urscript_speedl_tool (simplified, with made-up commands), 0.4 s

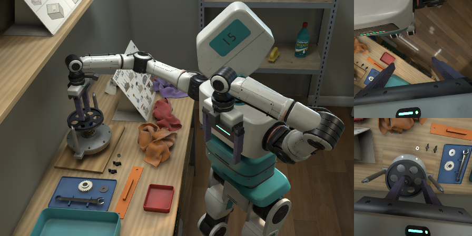R -465 1098 1497, 0 100 -1, -22 -1 -98, 58. L 107 883 990, 0 100 0, 60 0 -80, 128. Base. Camera 1330, -3 61 80, 100 4 0

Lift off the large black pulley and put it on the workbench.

right: speedl(in_tool([-0.036, -0.059, -0.008, 0.00, 0.00, 0.00]), a=5)
right: rq_move(140)
left: speedl(in_tool([0.000, 0.000, 0.000, 0.00, 0.00, 0.00]), a=5)
left: rq_move(0)
set_base([0.000, 0.000, 0.000])
